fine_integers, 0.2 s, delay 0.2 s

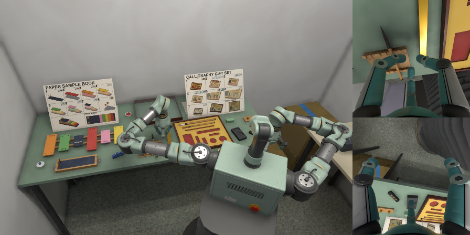R 371 -81 110, 0 0 -100, -31 95 0, 142, tips 0 -82 147, 71 41 147, -71 41 147. L 266 510 84, 1 -1 -100, 81 -59 1, 26, tips 0 21 147, 18 -11 147, -18 -11 147. Base. Camera -673 73 1159, 69 26 -67, 37 -93 1
37092,-8073,10960,-4966,31015,19,14210,0,-8183,14668,7071,4081,14673,-7071,4081,14674,26592,51013,8357,27919,14206,53,2649,0,2111,14664,1825,-1095,14665,-1837,-1087,14665,0,0,0

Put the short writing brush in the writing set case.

37097,-8065,10991,-4966,31014,16,14210,0,-8180,14669,7068,4079,14675,-7068,4079,14675,20907,54534,6788,29787,9792,-32,2680,0,2072,14665,1782,-1054,14620,-1881,-1095,14694,-12,5,-1
